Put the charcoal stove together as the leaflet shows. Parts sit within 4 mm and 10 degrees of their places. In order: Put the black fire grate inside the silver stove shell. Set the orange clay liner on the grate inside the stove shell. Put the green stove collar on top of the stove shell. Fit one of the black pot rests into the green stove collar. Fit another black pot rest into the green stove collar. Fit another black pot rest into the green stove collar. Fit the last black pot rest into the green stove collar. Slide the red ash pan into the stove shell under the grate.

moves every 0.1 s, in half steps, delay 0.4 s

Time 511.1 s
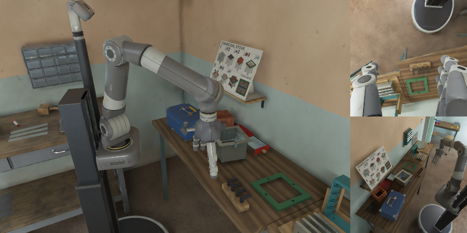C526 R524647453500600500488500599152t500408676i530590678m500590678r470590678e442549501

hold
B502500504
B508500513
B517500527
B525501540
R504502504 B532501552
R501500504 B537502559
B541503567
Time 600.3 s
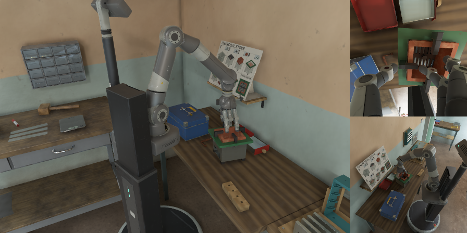C526 R566680589500600499521499402054t500460676i530595676m500537678r470595677e491550571

R614514435501516499500i500514490r500511491
R610542448501516499500r500507494
R603570464501514499500i500505496r500503497
R589596481499514499500i500502498r500505496
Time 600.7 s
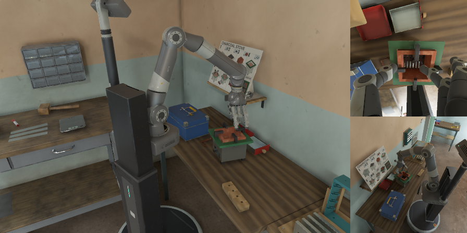C526 R580672580499600500515500401059t500458676i530610668m500540678r470612667e497552570

R571610497497516497500
R550610512499518496500
R536602518499518496500
R520576517499512496500
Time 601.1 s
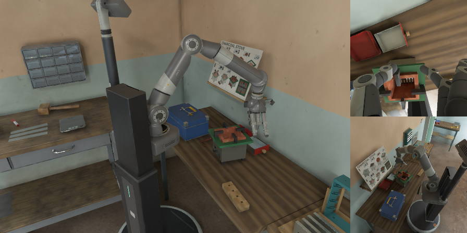C526 R604680568498600502504502400059t500458676i530622659m500540678r470620661e519564574

R507550513500506497500
R500522506
R499506501
hold
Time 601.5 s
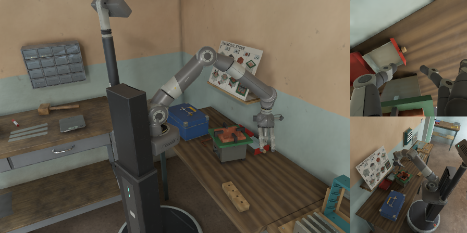C526 R617704568498600500491500400059t500458676i530625657m500540678r470625657e536581579

R500500503
R500502503
R501514501499498499500
R503528503e508512497
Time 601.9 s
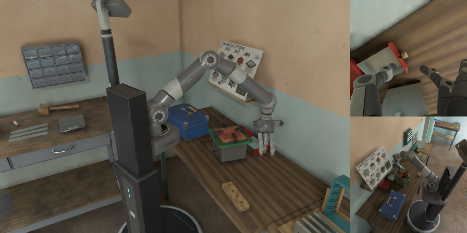C526 R618710570499600500488500401059t500458676i530625657m500540678r470625657e538585580

R503536503499498499500
R501536499
R501530496
R501522487
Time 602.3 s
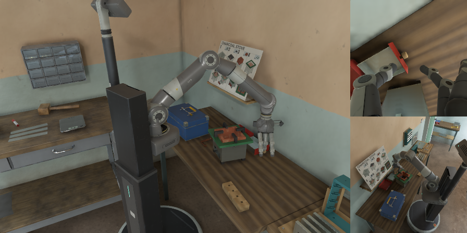C526 R618711570500600500489500401059t500458676i530625657m500540678r470625657e538585581

R504510473
R507502459
R508500452
R508500446
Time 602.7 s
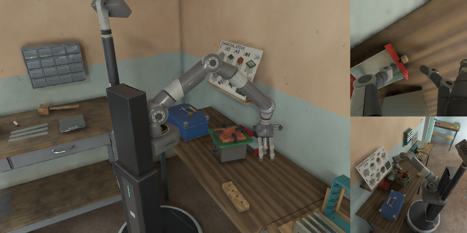C526 R619719570500600499490499401059t500458676i530625657m500540678r470625657e541589580

R509500445
R511500443
R509500445
R509500445t500501500
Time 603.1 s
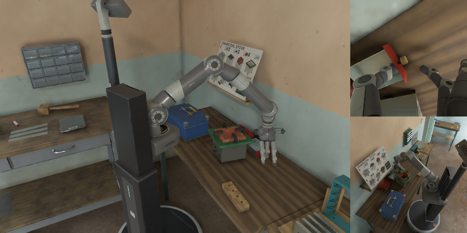C526 R620720562500600499490499401060t500457676i530625657m500540678r470625657e543590576

R509500445500500500500
R509500445
R509498445
R508498446
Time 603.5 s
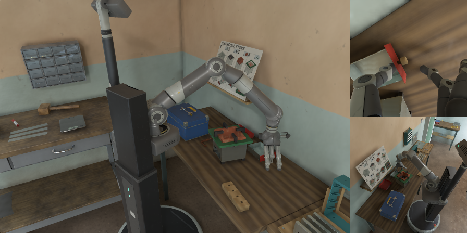C526 R622720550500600499490500401060t500457676i530625657m500540678r470625657e546591570

R508500455
R505500466
R503500480
hold
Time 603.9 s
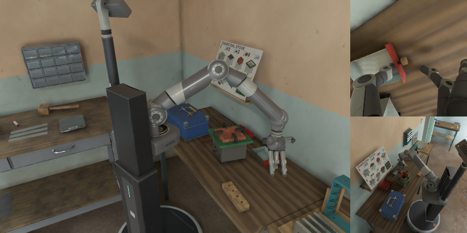C526 R624720538500600500490500401060t500457676i530625657m500540678r470625657e548593563

Rt500502500
Rt500501500
hold
hold
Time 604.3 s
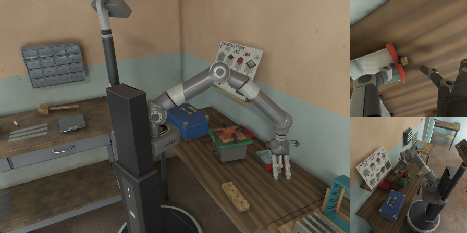C526 R625720530500600500490500401060t500457676i530625657m500540678r470625657e549594559

R500482503t500499500
R500462506
R499450507501504501500
R499452507501510504500t500496500m500504500
R503468511503526514500t500488500m500513500
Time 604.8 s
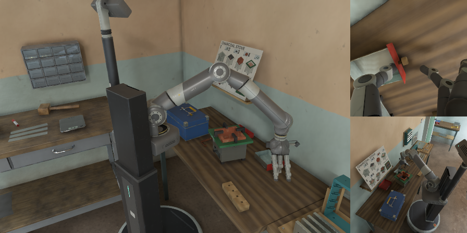C526 R625720530500600500490500401059t500458676i530625657m500540678r470625657e549594559

R504484516506542523500t500480500m500521500
R504496518509554525500t500477500m500523500
R502496518513560527500
R502496521516562527500
